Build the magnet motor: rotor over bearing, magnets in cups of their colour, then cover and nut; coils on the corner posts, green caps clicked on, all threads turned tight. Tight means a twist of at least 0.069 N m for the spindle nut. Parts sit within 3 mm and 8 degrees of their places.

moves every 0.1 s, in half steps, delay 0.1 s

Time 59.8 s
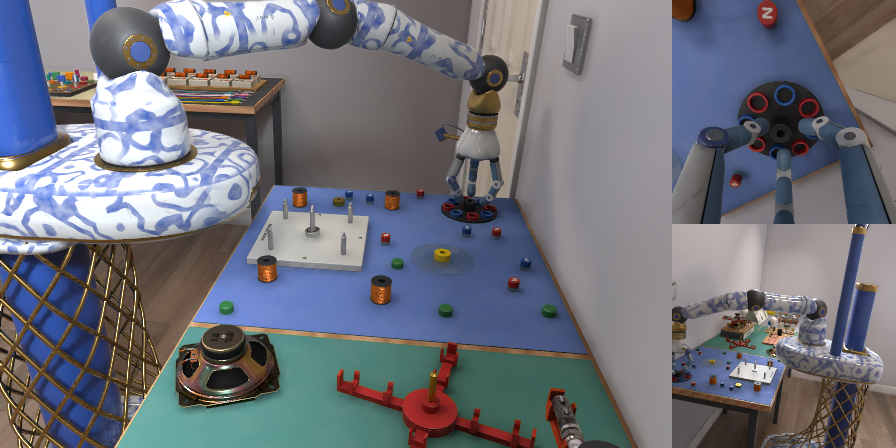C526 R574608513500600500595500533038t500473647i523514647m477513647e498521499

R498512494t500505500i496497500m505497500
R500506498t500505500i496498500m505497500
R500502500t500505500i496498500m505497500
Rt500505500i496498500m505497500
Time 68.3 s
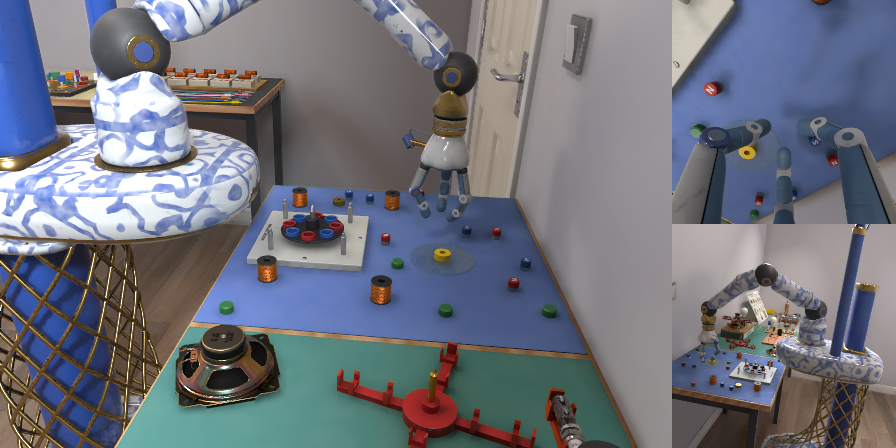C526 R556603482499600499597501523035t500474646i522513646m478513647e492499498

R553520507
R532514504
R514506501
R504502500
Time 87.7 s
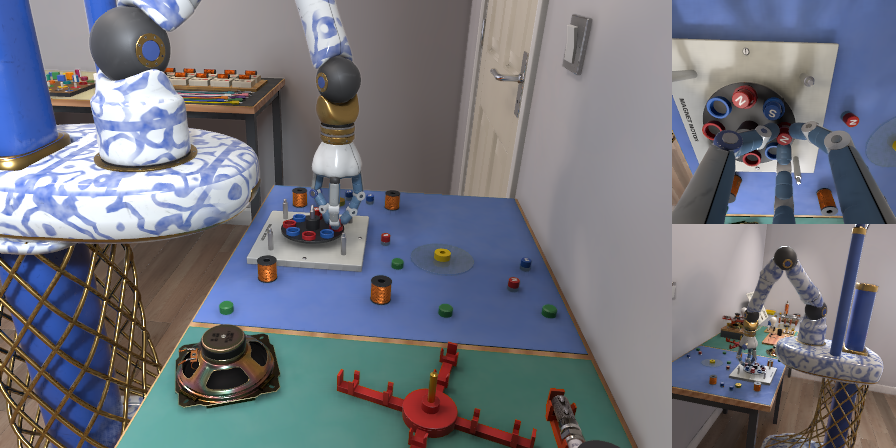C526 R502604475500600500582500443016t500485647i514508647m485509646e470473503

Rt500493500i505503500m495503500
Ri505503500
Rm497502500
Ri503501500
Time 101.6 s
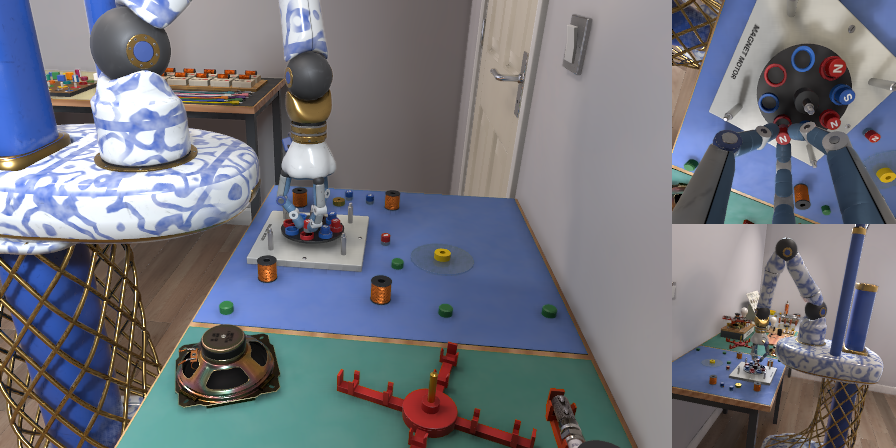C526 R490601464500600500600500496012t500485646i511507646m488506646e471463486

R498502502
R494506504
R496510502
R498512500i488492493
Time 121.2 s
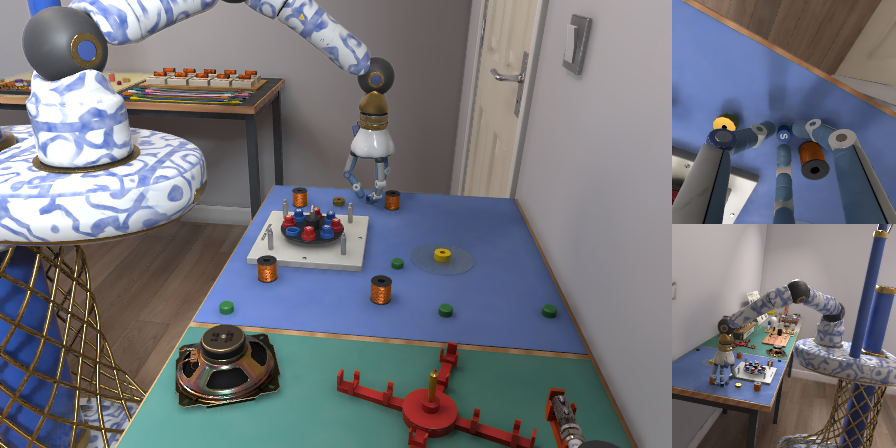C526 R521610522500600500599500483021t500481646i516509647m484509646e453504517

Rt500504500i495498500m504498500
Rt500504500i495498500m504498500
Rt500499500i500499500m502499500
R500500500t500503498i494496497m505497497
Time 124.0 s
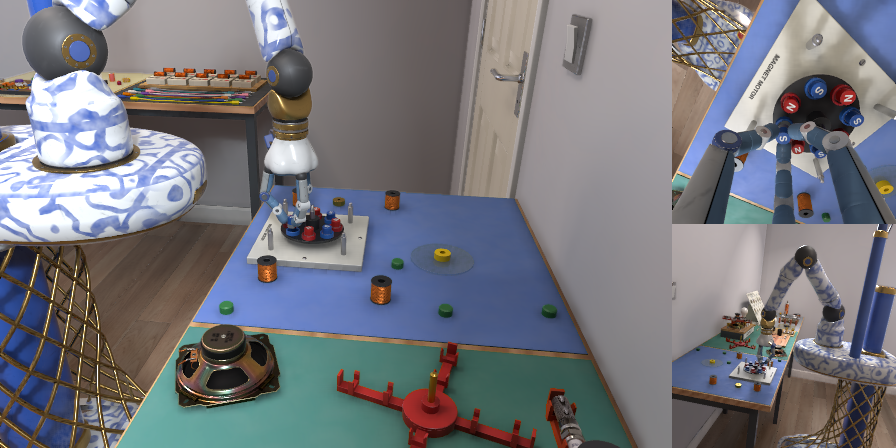C526 R482601469500600500600500501013t500485646i512507646m487507646e449469492

R500508500
R500510500
R500510500
R500508500
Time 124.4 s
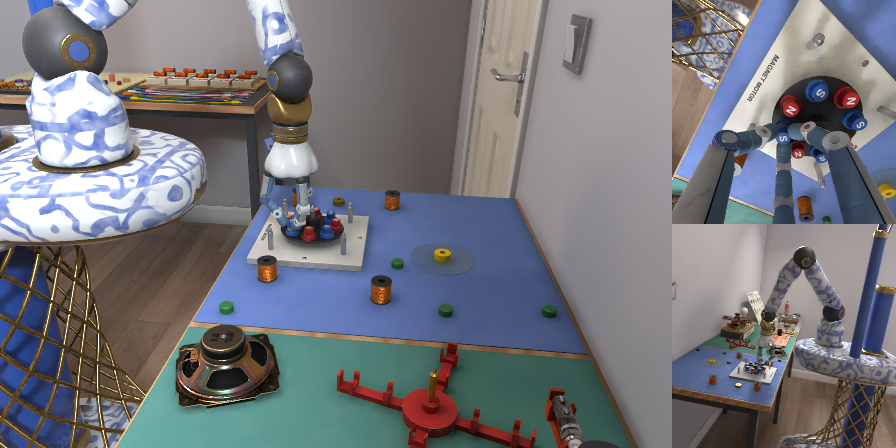C526 R482603469500600500600500501013t500485646i512507646m488507646e451470492

hold
hold
hold
Rt500504499i496497498m504498498
Rt500501500i499500500m501500500
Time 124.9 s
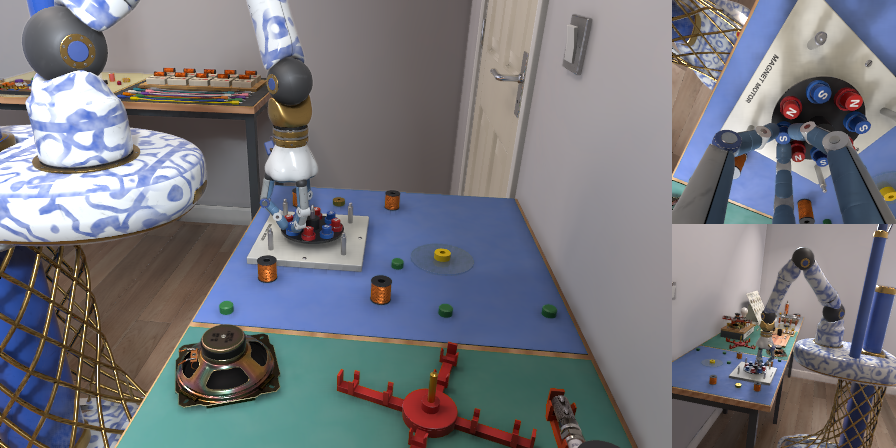C526 R482604469500600500600500501013t500485646i512507646m488507646e451471492

Rt500499500i501500500m499500500
Rt500498500i501501500m499501500
Rt500497499i502501499m498501499
Rt500497499i502501499m497501499
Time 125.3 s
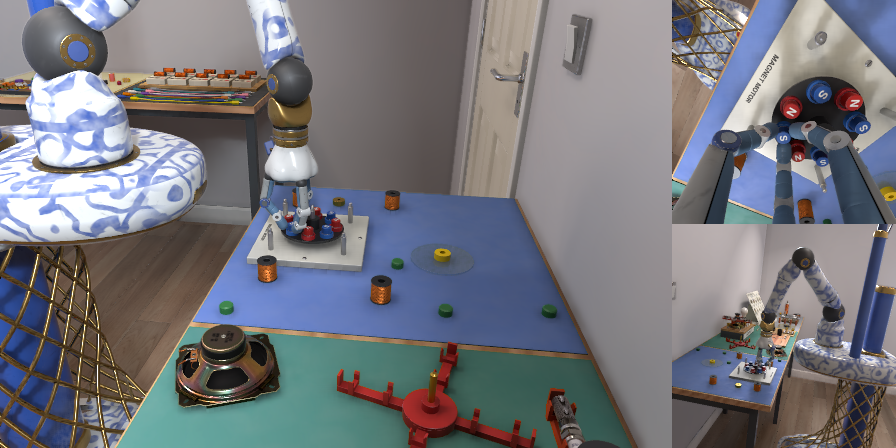C526 R482604469500600500600500501017t500483647i514508647m486508646e451471492

Rt500495500i506503500m495503500
hold
hold
hold
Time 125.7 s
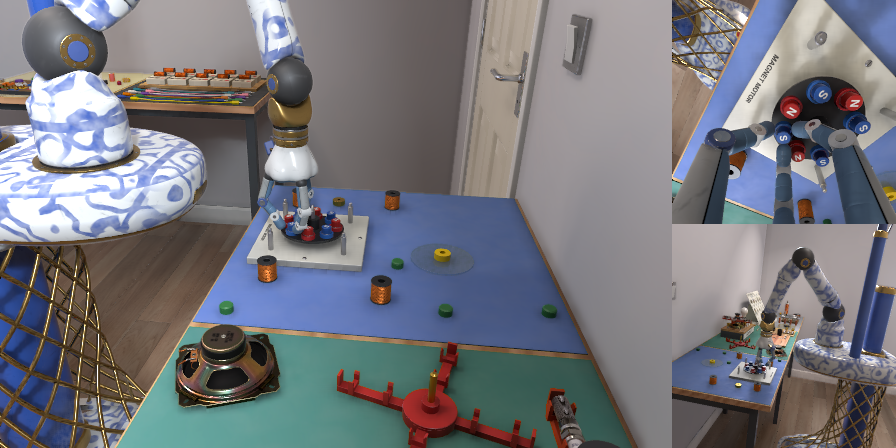C526 R482604469500600500600500501027t500478646i518510647m482510646e451471492

R502486500
R504460500
R522440497
R550434493
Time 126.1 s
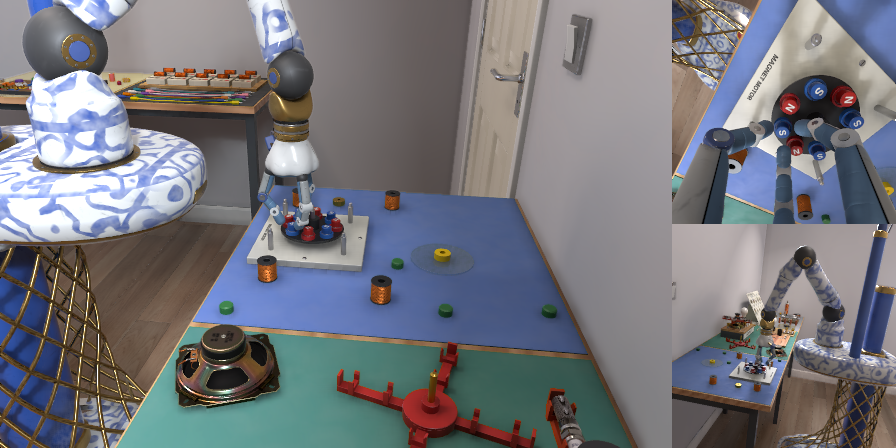C526 R483598469500600500600500501028t500478646i520511647m481511646e446467492

R577452489e503508512
R595482486500500500500e537536512
R603510486
R603526486
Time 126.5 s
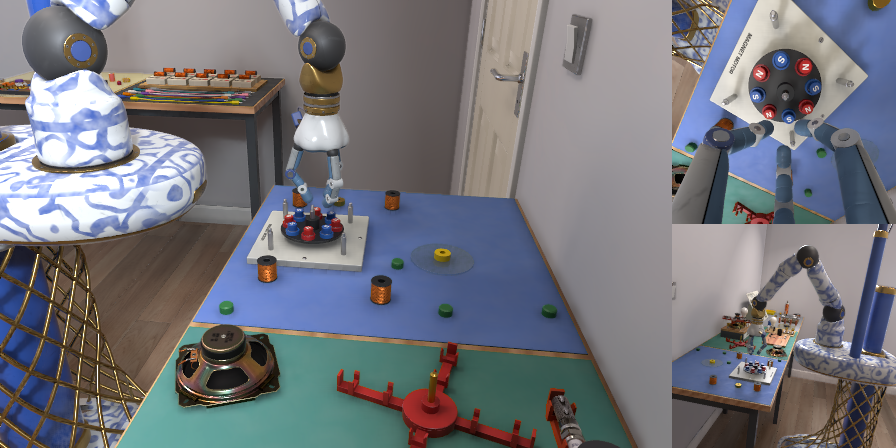C526 R501590466499600500600501501029t500478646i520511647m481511646e452473494

R601534486
R601538486
R601538486502500498500e563576482
R601538486e561580476
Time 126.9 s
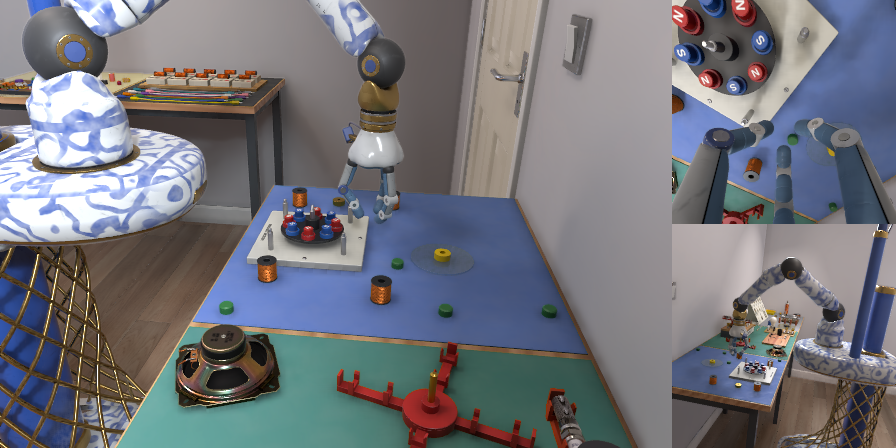C526 R524597463499600499600501501029t500478646i520511647m481511646e467489491

R595538486e554578467
R587536487e548576463
R575532489e538568464
R556526493e526550468
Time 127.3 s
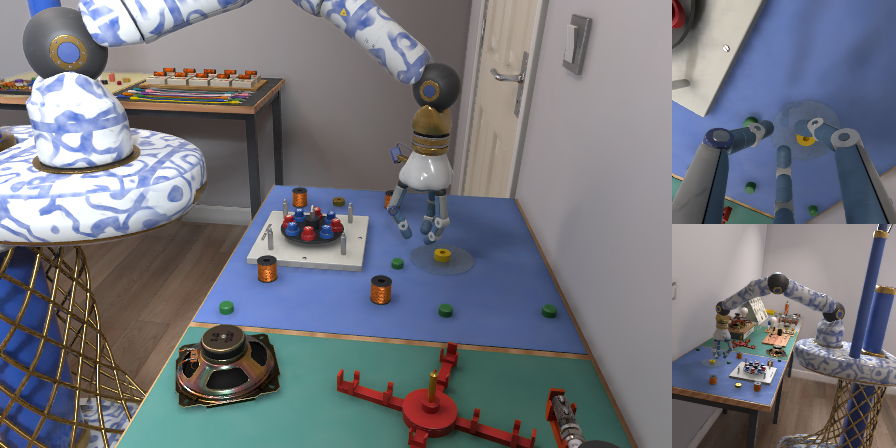C526 R544605460498600499600502501029t500478646i520511647m481511646e478506483

R534518496e515532479
Re507514492
R502502500502500498500
R500498500
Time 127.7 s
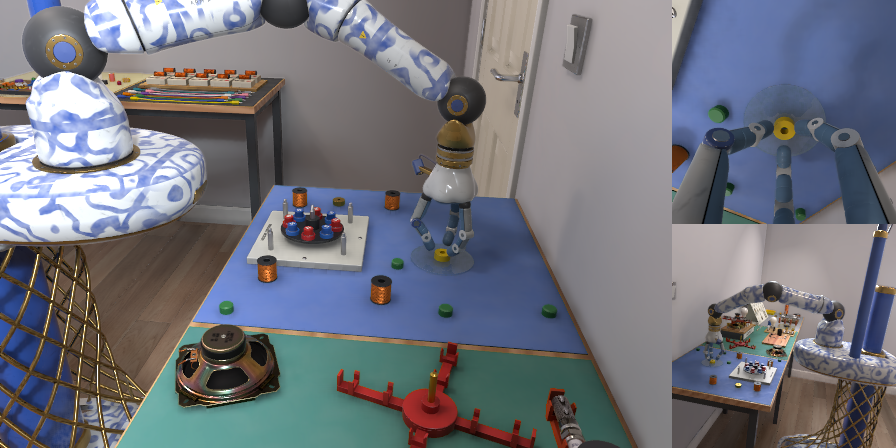C526 R550608459499600499600501501029t500478646i520511647m481511646e480511480

hold
hold
R500500500t500497500i502502500m497502500
Rt500496500i503502500m496502500
hold
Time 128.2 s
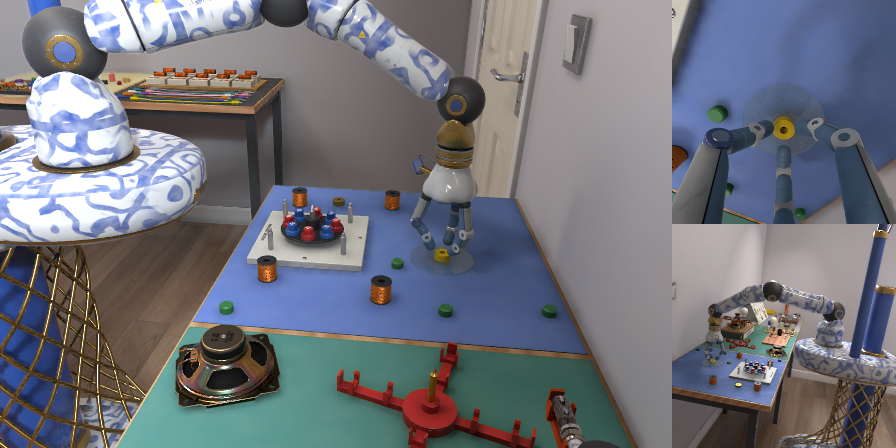C526 R550608459500600500600500501031t500477646i520512647m480511646e480511480

hold
R500502500t500499500
R500512500
R500522500
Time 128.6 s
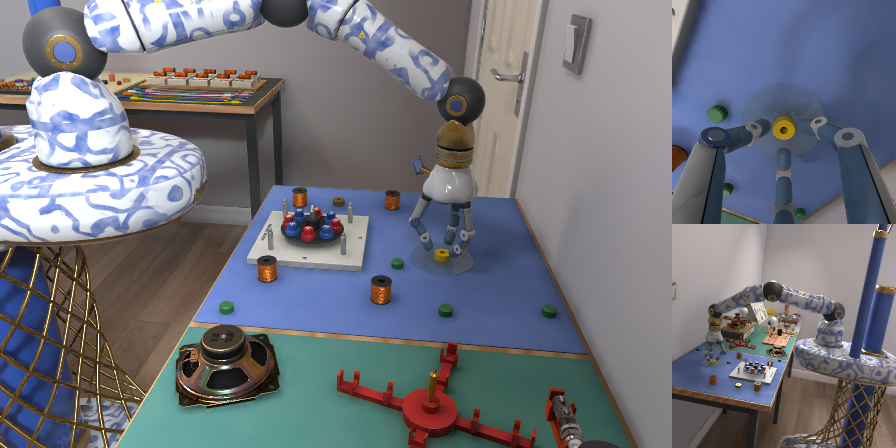C526 R550608459500600500600500501036t500474646i522513647m477513646e481511480

R500518498
R500510498
hold
hold
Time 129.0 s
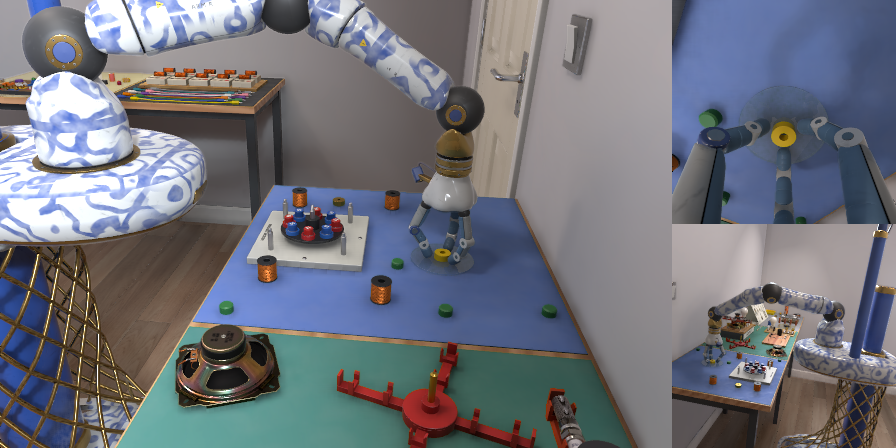C526 R550611459500600500600500501036t500474646i522513647m477513646e481513480

Rt500503500i497498500m502499500
Rt500505500i496497500m504498500
Ri495497500
Rt500505500i495497500m504498500
Rt500505500i495498500m504498500
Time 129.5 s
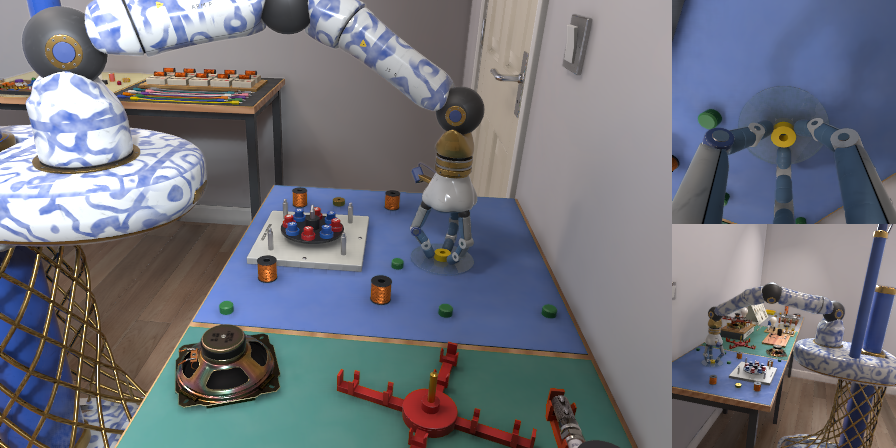C526 R550611459500600500600500501028t500478647i518510647m481511646e481513480

Rt500499500i499500500
Rt500499499m501499500
Rt500506497i493495496m505497497
Rt500512495i486492493m512493494
Rt500515494i482490490m516491491
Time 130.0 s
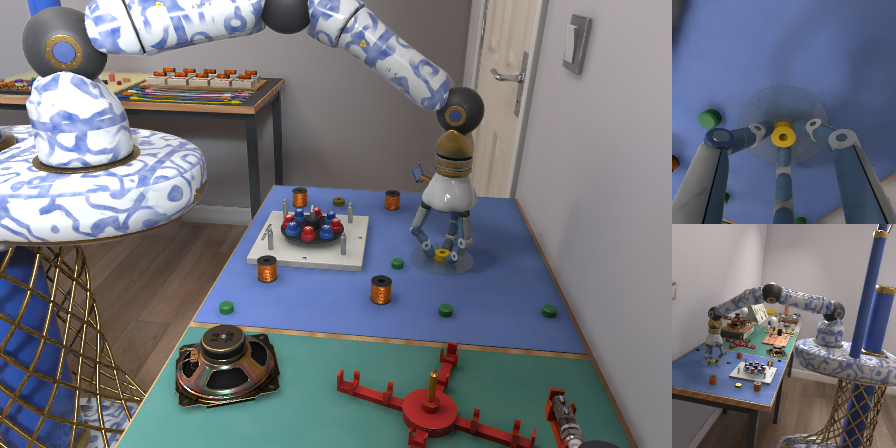C526 R550612459500600500600500501024t500480646i517510646m483510646e481513480

R498496500
R488478503
R472458508t500511496i486492493m513493494
R445446517t500509496i488493494m510494495e464428540
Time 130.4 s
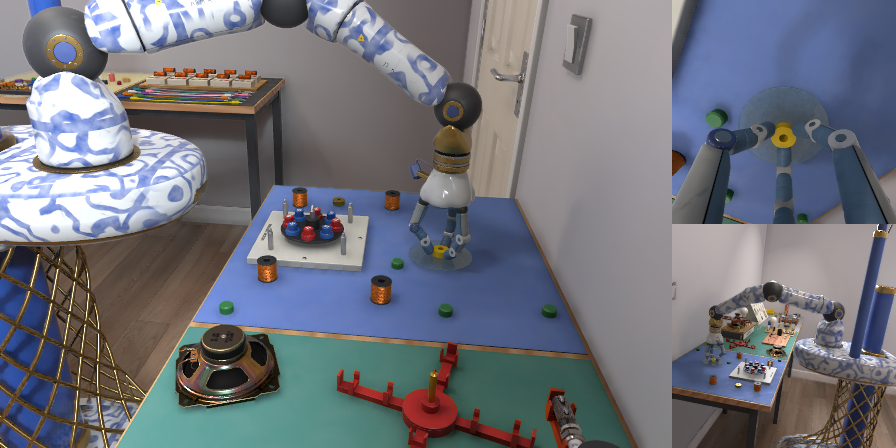C526 R547607460500600500600500501023t500480646i516510646m483510646e479507482

R419446523i487493494m511493495e449416551
R407452526t500511496i485492493m513492494
R403460526t500512495i484491492m515492493
R402462528498500502500t500513495i483490491m516491492
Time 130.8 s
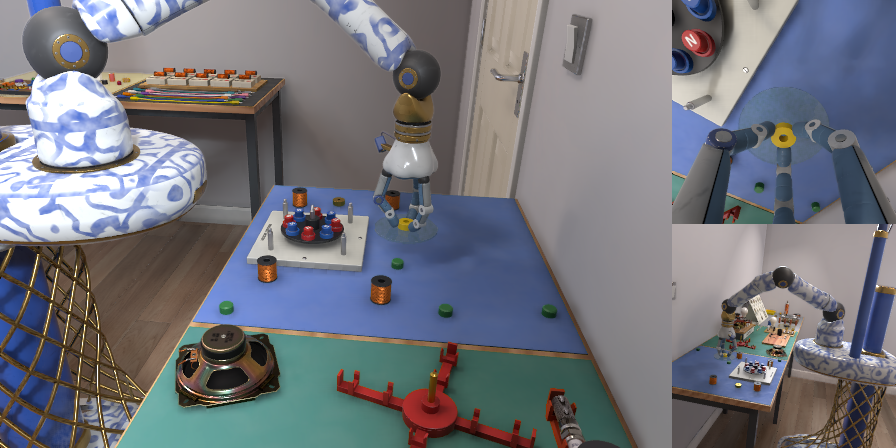C526 R528597465501600501600499501023t500480646i516510646m483510646e467488491

R400464528t500513494
R400466528e430438526
R402470528
R405478526498500502500
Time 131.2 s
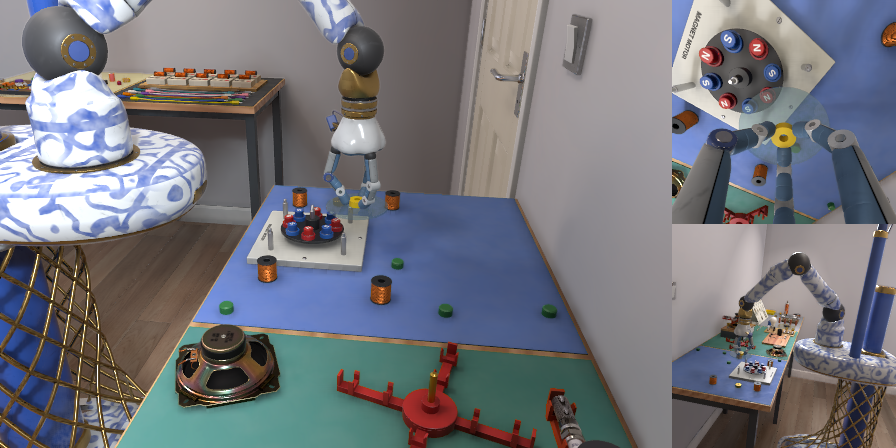C526 R506590472501600500600499501023t500481646i516510646m483510646e451473496

R415488521
R439504516
R463516510
R482512505t500511495i485492492m513493493
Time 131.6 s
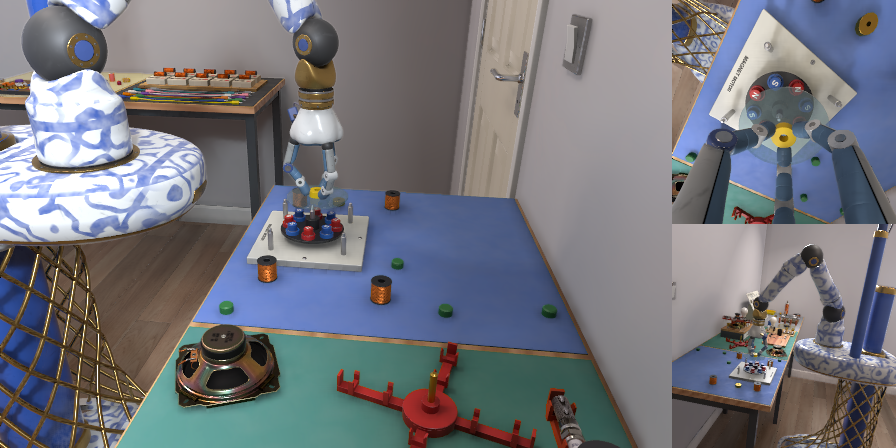C526 R492591475501600500600499501023t500481646i516510646m483510646e443467497

Rt500509496i488493494m510494495
hold
hold
R500504500m511494495
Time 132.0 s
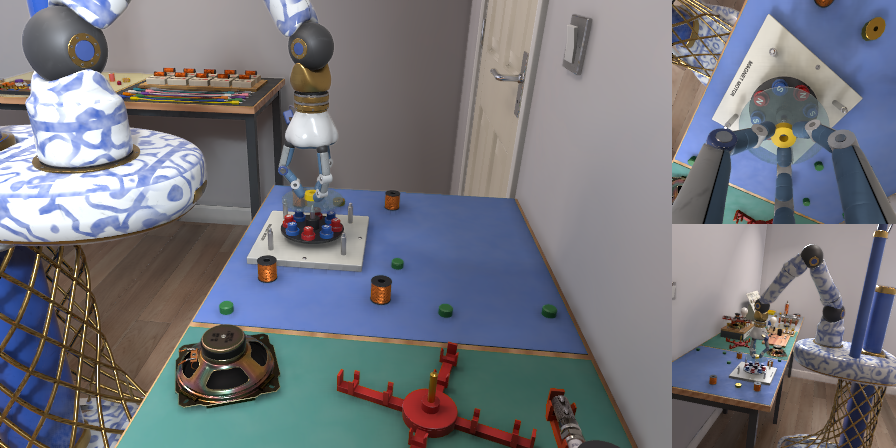C526 R491591476500600500600500501023t500480646i516510646m483510646e443467497

R500510500
R500516500e508512507
R500518500
R500518500
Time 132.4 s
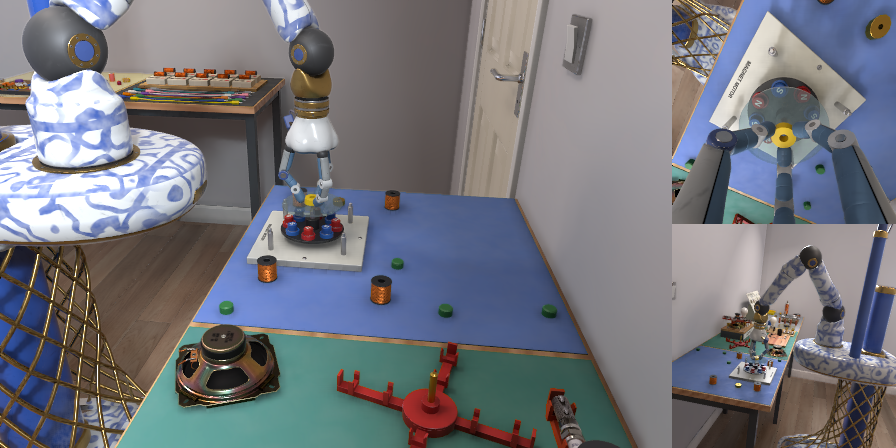C526 R491594476500600500600500501023t500480646i516510646m483510646e445470498

R500518498
R500520498
R498522500
R500518500
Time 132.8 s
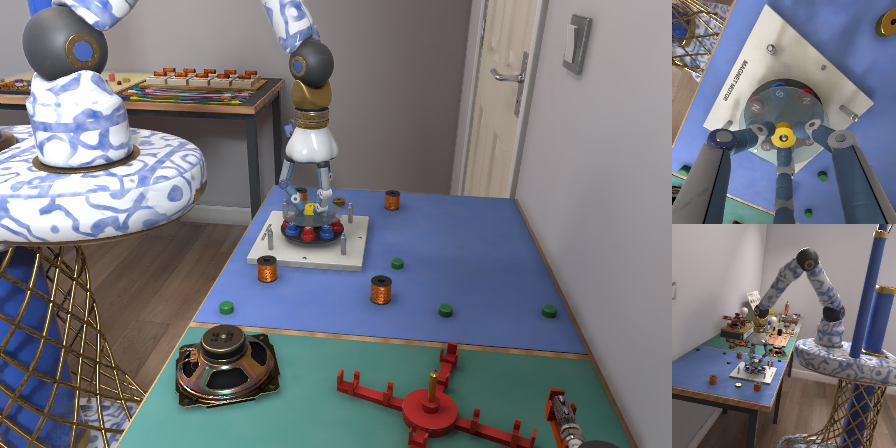C526 R491599476500600500600500501023t500480646i516510646m483510646e448472498

R500510500
hold
R500504500t500511496i486493494m513493494
Rt500512495i485492492m514492493
Rt500513494i483491491m516491491
R500500500
hold
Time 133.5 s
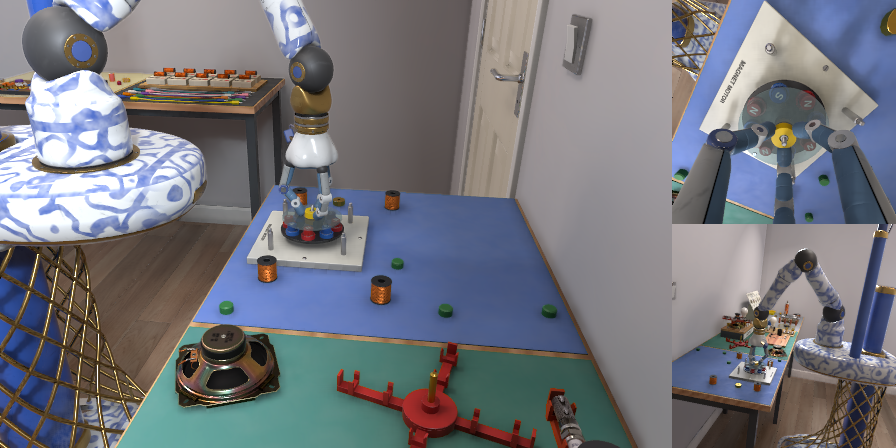C526 R491600476500600500600500501023t500481646i516510646m483510646e449472497

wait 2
Rt500511495i486492493m513493493
Rt500505498i494497497m506497497
Rt500499500i501500500m499500500
Ri501500500m499500500
